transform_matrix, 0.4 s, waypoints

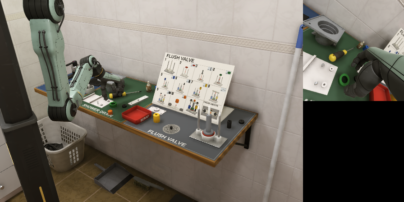R 405 250 72, 0 -1 -100, 99 13 0, 65, tips 20 14 149, 31 98 150, 8 98 150, -14 48 79. Base. Camera -185 -1135 802, 46 75 -47, 84 -55 -6
matrix: -0.126 0.992 0.000 0.405 0.992 0.126 -0.012 0.250 -0.012 -0.002 -1.000 0.072; gripper: 0.065; thumb: 0.020 0.014 0.149; index: 0.031 0.098 0.150; middle: 0.008 0.098 0.150; ring: -0.014 0.048 0.079
base: 0.000 0.000 0.000

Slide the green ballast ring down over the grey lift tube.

matrix: -0.121 0.993 -0.001 0.404 0.993 0.121 -0.003 0.253 -0.003 -0.001 -1.000 0.067; thumb: 0.019 0.014 0.149
